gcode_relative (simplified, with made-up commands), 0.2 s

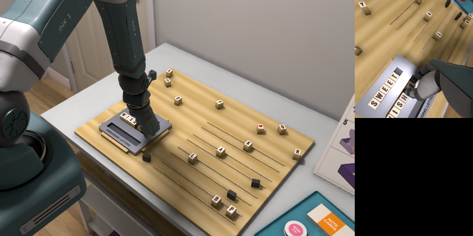R 477 150 846, 15 63 -77, -1 -77 -63, 6, tips 16 31 124, 16 61 126, 6 44 69. Base. Camera -41 -484 1627, 54 50 -68, 67 -74 -1

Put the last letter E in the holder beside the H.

G91 G1 X-0.1 Y2.6 Z2.1 A-0.1 B0.0 C0.5 S6.1
M100 (thumb) 0.2 -4.1 1.0
M100 (index) -0.3 3.9 1.1
